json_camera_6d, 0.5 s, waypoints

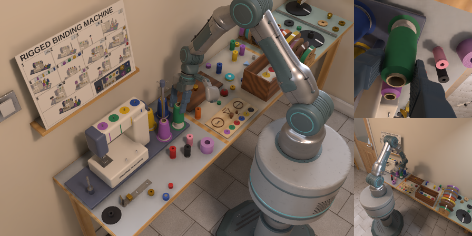R 20 -35 1670, -16 86 48, 74 42 -52, 40. Base. Camera 1341, 0 -68 -74
{"arm": {"position": [0.020, -0.035, 1.670], "rotation": [0.652, -0.275, 0.707, 0.743, 0.422, -0.520], "gripper": 0.040}, "base": [0.000, 0.000, 0.000]}

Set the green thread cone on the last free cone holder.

{"arm": {"position": [0.020, -0.017, 1.691], "rotation": [0.652, -0.275, 0.707, 0.742, 0.425, -0.519], "gripper": 0.032}, "base": [0.000, 0.000, 0.000]}
